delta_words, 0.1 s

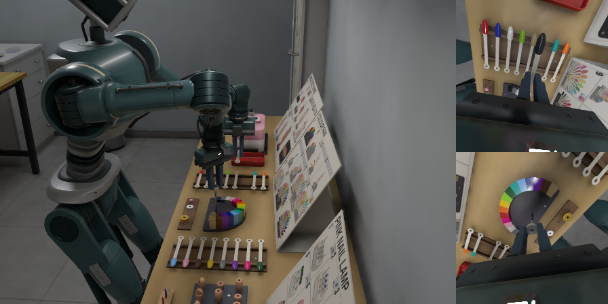R -47 672 1260, 1 100 0, -76 1 -65, 21. L 27 658 1452, 0 100 1, 100 0 -8, 8. Base. Camera 781, 0 41 91, 100 1 0

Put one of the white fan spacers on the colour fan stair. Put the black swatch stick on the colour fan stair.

R down 6 tipaway 0 close 21 L right 0 close 8 B500500500
